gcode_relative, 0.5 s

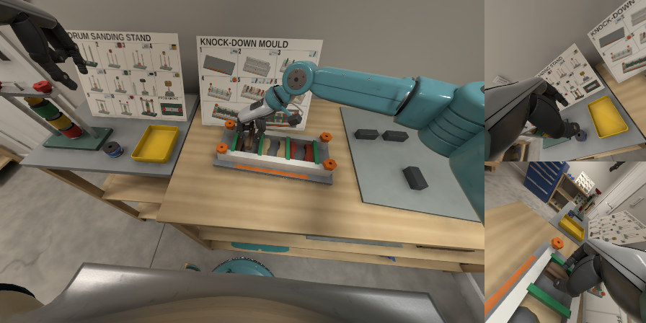R 520 7 908, -4 1 -100, 13 99 0, 10, tips 15 30 124, 16 64 125, 7 45 63. L 466 363 1125, 1 0 -100, -97 -25 -1, 26, tips 15 -18 124, 15 -76 125, 6 -43 74. Base. Camera 163 5 1293, 57 4 -82, 7 -100 0

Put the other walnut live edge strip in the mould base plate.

T1 G91 G1 X2.9 Y-0.5 Z-9.0 A0.1 B1.5 C-0.1 S0.0
T2 G91 G1 X0.0 Y0.0 Z0.0 A0.0 B0.0 C0.0 S26.0
